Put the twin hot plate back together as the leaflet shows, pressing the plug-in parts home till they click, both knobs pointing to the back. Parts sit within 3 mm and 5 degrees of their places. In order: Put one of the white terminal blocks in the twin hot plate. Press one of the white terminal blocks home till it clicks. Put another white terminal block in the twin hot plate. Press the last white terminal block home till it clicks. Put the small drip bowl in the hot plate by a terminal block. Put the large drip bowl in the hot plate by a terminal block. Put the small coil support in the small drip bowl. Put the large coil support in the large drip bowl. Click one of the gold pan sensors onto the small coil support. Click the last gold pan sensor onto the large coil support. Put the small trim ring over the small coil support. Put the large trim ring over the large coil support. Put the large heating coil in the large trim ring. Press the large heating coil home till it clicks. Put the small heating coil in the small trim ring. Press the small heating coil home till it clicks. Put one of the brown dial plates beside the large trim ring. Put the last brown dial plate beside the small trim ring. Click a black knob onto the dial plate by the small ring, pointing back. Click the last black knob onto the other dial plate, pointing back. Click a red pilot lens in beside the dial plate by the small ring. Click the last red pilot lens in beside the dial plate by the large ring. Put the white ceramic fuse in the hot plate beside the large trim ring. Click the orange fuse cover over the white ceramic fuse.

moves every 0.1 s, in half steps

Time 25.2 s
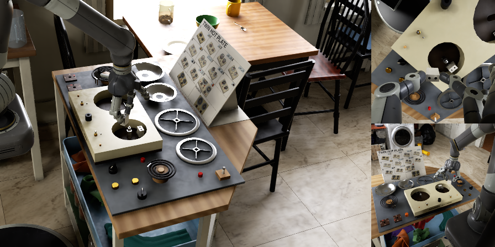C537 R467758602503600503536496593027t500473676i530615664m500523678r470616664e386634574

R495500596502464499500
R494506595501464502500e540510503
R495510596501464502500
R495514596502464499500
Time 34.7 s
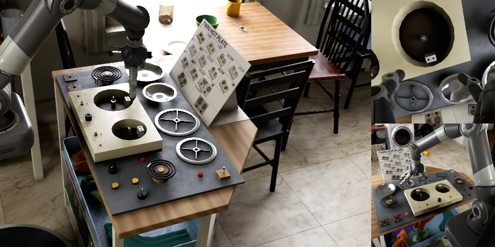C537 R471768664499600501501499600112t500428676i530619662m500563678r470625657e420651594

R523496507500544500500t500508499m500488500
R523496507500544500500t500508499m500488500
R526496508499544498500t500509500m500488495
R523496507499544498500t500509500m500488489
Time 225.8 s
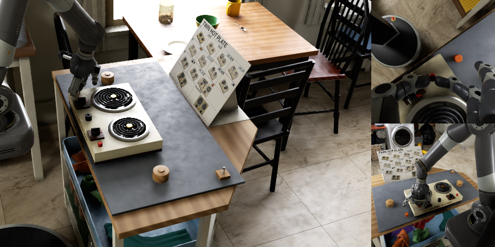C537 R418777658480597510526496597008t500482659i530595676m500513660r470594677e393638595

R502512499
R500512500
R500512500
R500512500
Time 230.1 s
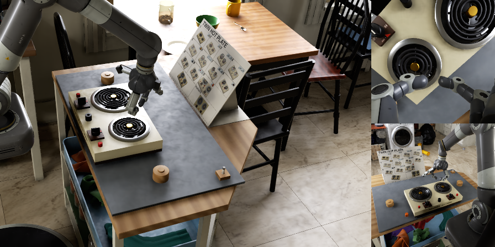C537 R480766618490599509541496591020t500477658i530624657m500520660r470622659e408643586

R588508443498506494500
R586512445498506494500
R588514443498506494500
R589514445498506494500
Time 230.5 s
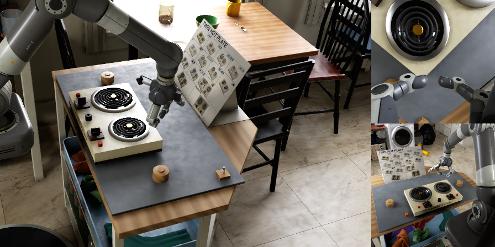C537 R500769606493599508544496589020t500477658i530624657m500520660r470622659e420649584

R587514446498508494500
R586514445498508494500
R586514445498506494500
R587516446499506496500
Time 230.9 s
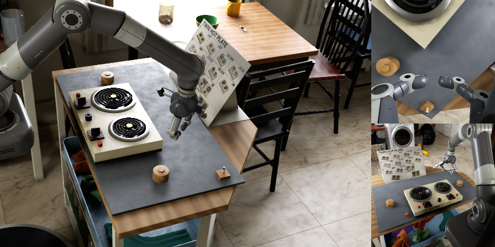C537 R519772594497600507549496587020t500477658i530624657m500520660r470622659e432658581

R586518445499506496500
R586520445498506494500
R586520445498506494500
R584520449498506494500
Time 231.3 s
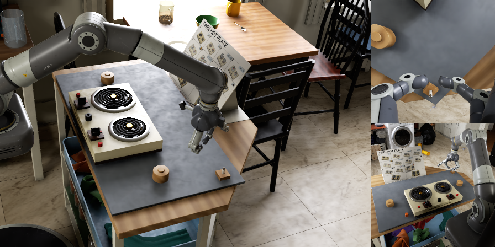C537 R539776582499600506553496585020t500477658i530624657m500520660r470622659e444672577

R580520449498506494500
R569520455498506494500
R556518465
R542516476499502496500
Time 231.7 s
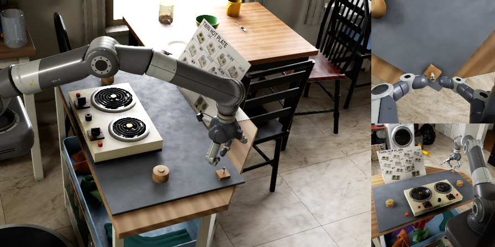C537 R553781573502600505556495583020t500477658i530624657m500520660r470622659e454689573

R528516484498502497500
R516510491
hold
R500500500
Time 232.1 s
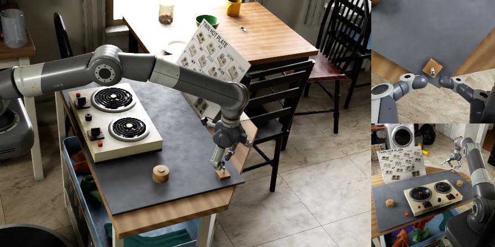C537 R556783571503600504556495583020t500477658i530624657m500520660r470622659e457696572

hold
hold
R503510500
R506518501502502499500
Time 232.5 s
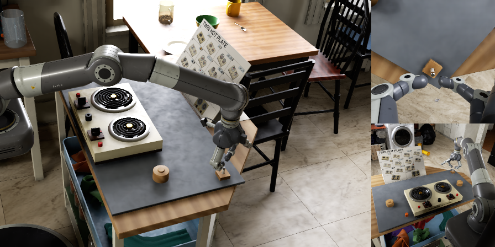C537 R556784571503600504556495582020t500477658i530624657m500520660r470622659e457696572

R506524501
R502522499
R498518501
R498512501
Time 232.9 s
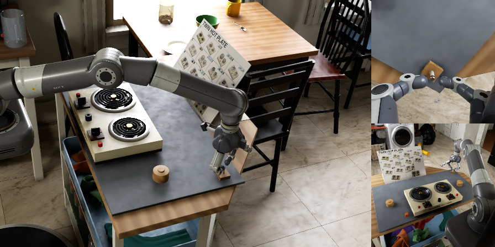C537 R556788571503600505557495582020t500477658i530624657m500520660r470622659e458698572

hold
hold
Rt500504500m500496500r500503497
Rt500505500m500495500
Rm500495500
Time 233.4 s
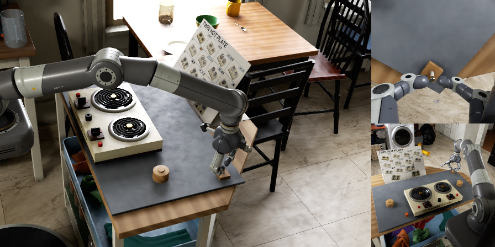C537 R556789571503600504557494582014t500480658i530624657m500517660r470622660e458698572

Rt500504500m500495500r500503497
Rt500503500m500495500
Rt500503500m500495500
Rt500504500m500495500
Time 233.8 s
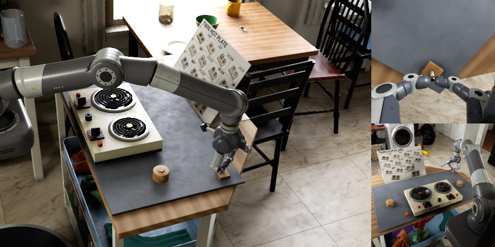C537 R556789571503600504557494582005t500484658i530624657m500512660r470621660e458698572

Rt500504500m500495500
Rt500500499m500498498
Rt500501498i500494505m500496497r500500499
Ri500493506r500497502
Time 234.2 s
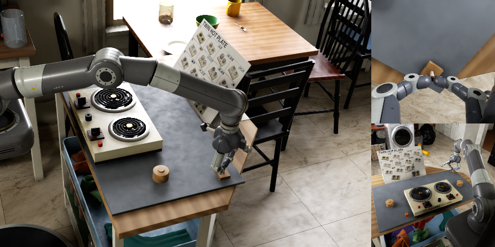C537 R556789571503600504557494582003t500484658i530623658m500510660r470620661e458698572

R500496500t500503498i500492506m500496498r500496503
R500488500t500503499i500492506r500499501
R502474499i500492506r500501499
R500464500i500492505
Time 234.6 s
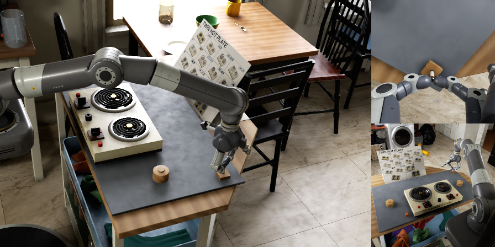C537 R556786571503600504557494582003t500484658i530613666m500510660r470614666e457697572

R500468500i500493504
R500480500i500495503r500497502
Rr500495503
hold
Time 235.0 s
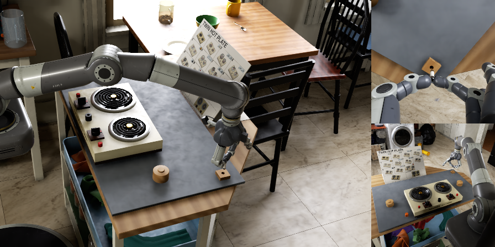C537 R556781571503600504557494582003t500484658i530606670m500510660r470612667e457695572

Rr500496503
Rr500496502
R497498502
R485488506
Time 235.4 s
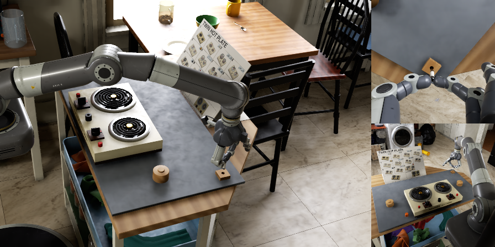C537 R556781571503600504557495582003t500484658i530606671m500510660r470605671e457695572

R468478514
R446470521
R429468529
R417466533
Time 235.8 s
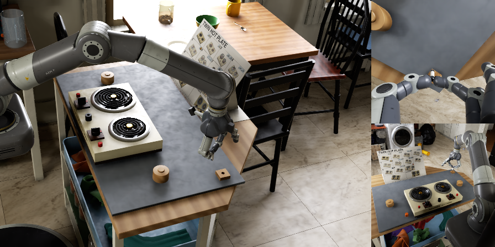C537 R543775577504600505557494582003t500484658i530606671m500510660r470605671e448678574

R409468536498498501500
R406470539
R405470540500500503500
R405472540
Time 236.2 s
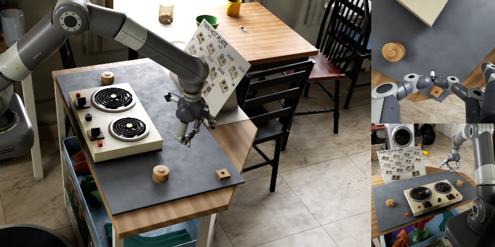C537 R522768585504600504556494582003t500484658i530606671m500510660r470606671e432659578

R405474537
R406474539498500504500
R406474539
R405476540
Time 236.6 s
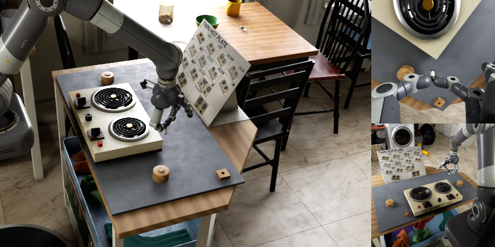C537 R501763593503600503557495582003t500484658i530606671m500510660r470606671e416646580

R405478540
R405480540
R405484540
R405488540
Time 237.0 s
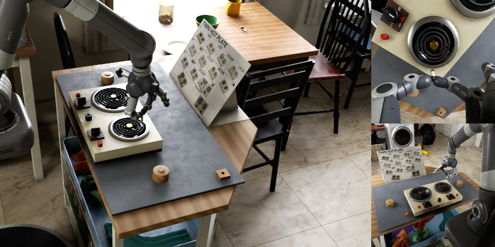C537 R480759602503600503557495582003t500484658i530606671m500510660r470606671e398638581

R405494540501500504500
R403500541
R405504540500500503500
R403506538
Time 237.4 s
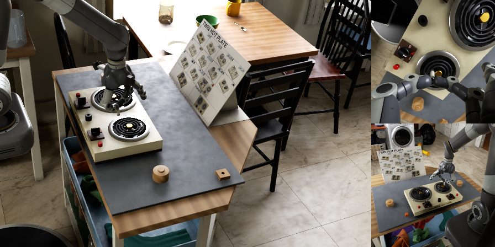C537 R458759611503600503557496582003t500484658i530606671m500510660r470606671e383634580

R402508539
R408510537500500503500
R417512536
R433518528
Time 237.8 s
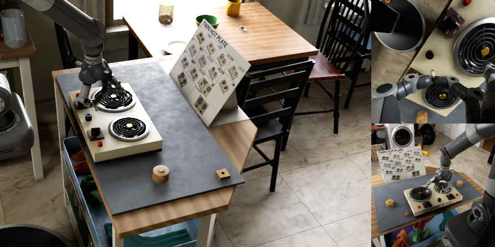C537 R439762619502600503557497582003t500484658i530606671m500510660r470606671e371632577

R450526520
R470528513
R485522506
R492512503
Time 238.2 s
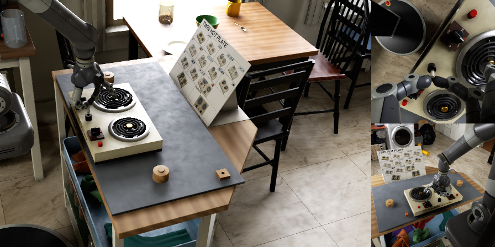C537 R433767621501600503557497582003t500484658i530606671m500510660r470606671e371632578

R497504500
hold
hold
R503504500497500502500
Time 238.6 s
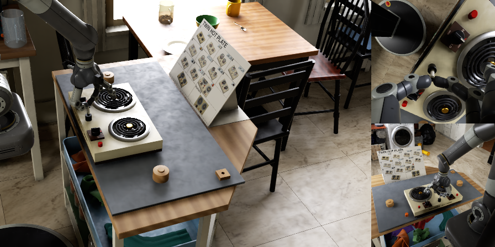C537 R432767621501600503557497582003t500484658i530606671m500510660r470606671e371632578

R503508500495500504500
R501514502
R499516498
hold
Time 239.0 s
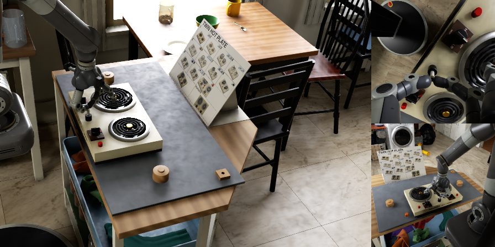C537 R433770621499600501557500582003t500484658i530606671m500510660r470606671e375633580

R500502500
hold
hold
R500506500
R500514500
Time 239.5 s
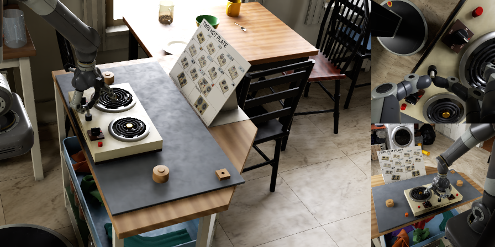C537 R433771621500600501557499582003t500484658i530606671m500510660r470606671e375633580

R500516500
R500514500
R500510500
R500506500
